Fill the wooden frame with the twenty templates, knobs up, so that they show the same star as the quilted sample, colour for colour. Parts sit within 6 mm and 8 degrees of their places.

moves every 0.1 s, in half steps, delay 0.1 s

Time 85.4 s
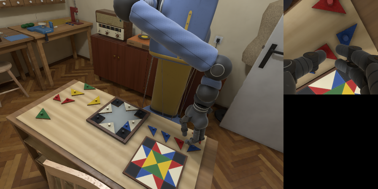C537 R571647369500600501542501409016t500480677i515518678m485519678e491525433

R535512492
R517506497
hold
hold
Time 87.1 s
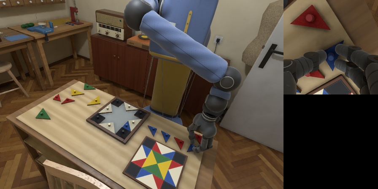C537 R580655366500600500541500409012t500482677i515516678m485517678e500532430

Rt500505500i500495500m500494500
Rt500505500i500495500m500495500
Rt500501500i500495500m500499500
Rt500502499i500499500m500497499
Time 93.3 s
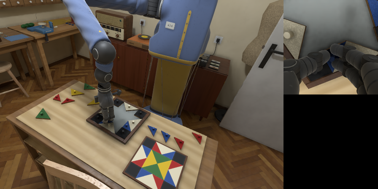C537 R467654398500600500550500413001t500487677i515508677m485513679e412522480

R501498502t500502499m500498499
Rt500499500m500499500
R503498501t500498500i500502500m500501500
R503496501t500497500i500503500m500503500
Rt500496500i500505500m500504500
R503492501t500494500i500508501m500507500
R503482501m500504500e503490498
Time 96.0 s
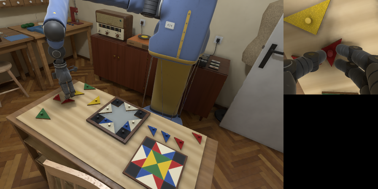C537 R403650435500600500569500428015t500480677i515519678m485518678e385522534

R503496501
hold
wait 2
R501494502
hold
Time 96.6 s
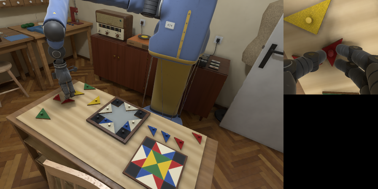C537 R403650435500600500569500428015t500480677i515519678m485518678e385522534

R503496501
hold
hold
R503510501
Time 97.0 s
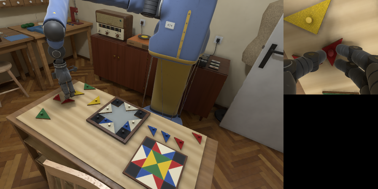C537 R403649435500600500569500428015t500480677i515519678m485518678e385522534

R503522501
R503524501
R503518501t500505500i500496500m500495500
R504512502t500506500i500495500m500494500
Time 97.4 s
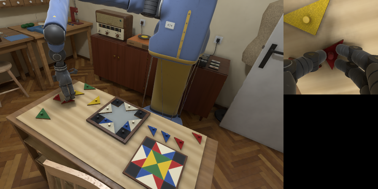C537 R403654435500600500569500428015t500481677i515518678m485518678e385524533

R504508502t500506500i500495500m500494500
Rt500506500i500495500m500494500
Rt500501500i500495500m500499500
Ri500495500m500499499
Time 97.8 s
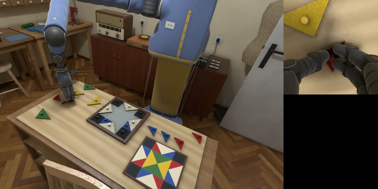C537 R403655435500600500569500428004t500486678i515512678m485513679e385525533

Rt500500499i500495500
Rt500505498i500499499m500495498
Rm500495499
R503496501
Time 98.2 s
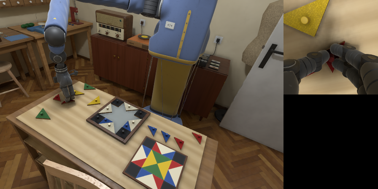C537 R403656435500600500569500428001t500487677i515508678m485513678e385525533

R503484501t500504499
R503472501500498500500
R512458500500496500500
R522454499500490500500e503480501
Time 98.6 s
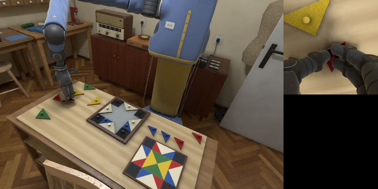C537 R403652435500600500570500429001t500487677i515509677m485513679e385524534

R544456496500480500500e507474489
R566464495500470500500
R588474494500460500500
R602482493502454499500
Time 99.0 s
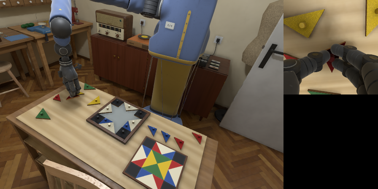C537 R413644434500600499581500442001t500487677i515509677m485513679e386519533

R612488491502448499500e519484448
R618494488500446500500e524482438
R620496489500444500500e524486438
R621498491502444499500e527490434
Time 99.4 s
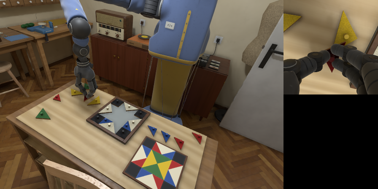C537 R437643432499600500597501476001t500487677i515509677m485513679e390515522

R620498492502444499500e529490433
R619498490499446498500e536490429
R616498489499446498500
R612498491500448500500
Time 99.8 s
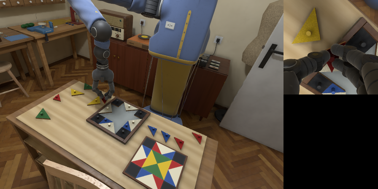C537 R461643431499600500599501517001t500487677i515509677m485513679e397511507

R600504494502454499500
R584510494501462497500e535502444
R557516495499474498500
R534520499499484498500
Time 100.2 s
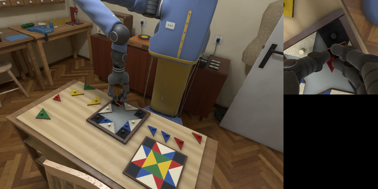C537 R481645429500600500589500547001t500487677i515509677m485513679e406510492

R517524502
R507524501500498500500
R503514501
hold
